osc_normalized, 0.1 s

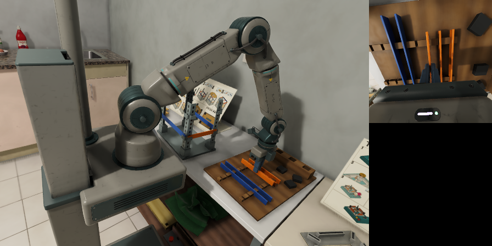R 542 -143 53, 0 0 -100, 100 2 0, 4. Base. Camera -148 -513 604, 52 71 -47, 83 -54 11

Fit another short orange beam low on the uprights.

[0.005, 0.023, 0.125, -0.006, -0.006, -0.064, 1.00, 0.000, 0.000, 0.000]
